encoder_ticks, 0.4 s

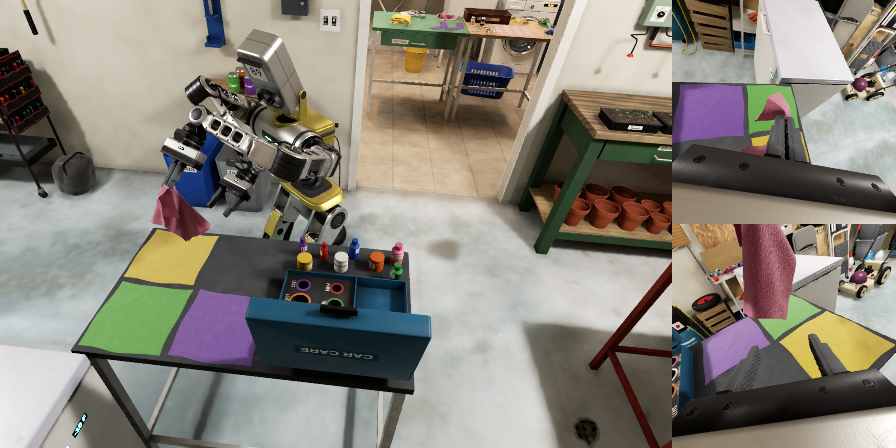R joints 129 -14 -119 126 -135 84 -38, 386 82 186, 90 21 -37, 23 -97 0, 66. L joints 120 28 -90 99 -110 95 93, 534 119 366, 73 20 -65, 38 -92 14, 2. Torso joints 376. Base. Camera 819 1114 1040, -52 -56 -65, -75 66 4
3513,1892,694,3476,515,3000,1614,66,3417,2365,1021,3176,791,3130,3107,2,376,0,0,2048

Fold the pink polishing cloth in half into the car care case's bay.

3512,1892,693,3476,514,3000,1615,69,3416,2321,1026,3056,874,3168,3158,0,377,0,0,2048
